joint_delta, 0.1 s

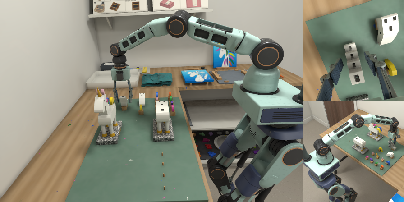R joints 16 66 -15 51 15 65 61, 652 -249 68, 0 0 -100, -100 -1 0, 63. Torso joints 379. Base. Camera 453 825 547, 3 -91 -42, -100 -2 -4

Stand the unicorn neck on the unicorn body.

R498500498500498500502460
